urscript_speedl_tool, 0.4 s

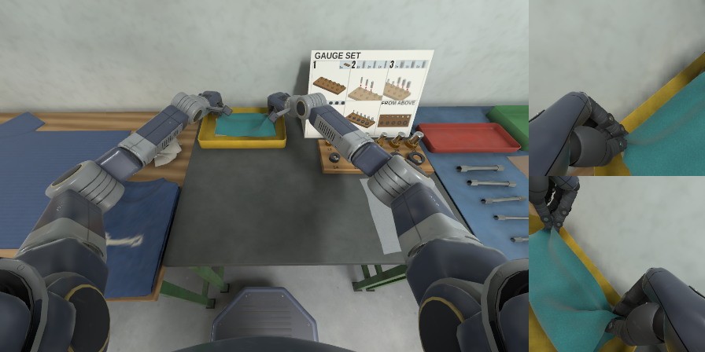R 27 509 645, -19 93 31, -47 -36 81, 0, tips 15 39 126, 17 49 125, 4 47 125, -13 47 122, -28 49 109. L -174 505 657, 5 93 36, -13 36 -92, 0, tips 16 -47 123, 24 -54 127, 4 -48 125, -12 -47 122, -28 -49 110. Base. Head 0 54. Camera 582, 0 82 58, 100 0 0

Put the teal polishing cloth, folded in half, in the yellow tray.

speedl(in_tool([-0.028, 0.028, 0.044, -0.10, -0.03, 0.12]), a=5) # right
rq_move(255) # right
set_thumb([0.000, 0.000, 0.000]) # right
set_index([0.000, 0.000, 0.000]) # right
set_middle([0.000, 0.000, 0.000]) # right
set_ring([0.000, 0.000, 0.000]) # right
set_little([0.000, 0.000, 0.000]) # right
speedl(in_tool([-0.003, -0.037, 0.046, 0.10, 0.01, -0.02]), a=5) # left
rq_move(255) # left
set_thumb([0.000, 0.000, 0.000]) # left
set_index([0.000, 0.000, 0.000]) # left
set_middle([0.000, 0.000, 0.000]) # left
set_ring([0.000, 0.000, 0.000]) # left
set_little([0.000, 0.000, 0.000]) # left
set_base([0.000, 0.000, 0.000])
set_head([0.00, 0.00])
